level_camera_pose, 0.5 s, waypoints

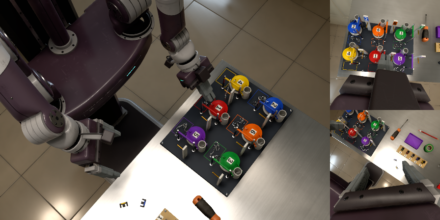R -177 820 242, 43 90 -1, 4 -3 -100, 94. L 76 966 463, 44 80 -42, -69 1 -72, 2. Base. Camera 1121, -6 92 40, 100 6 0
R456705311543590499504497400094 L519741366544580458431501428002 B500500500

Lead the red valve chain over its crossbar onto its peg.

L511744361539579452423500436000
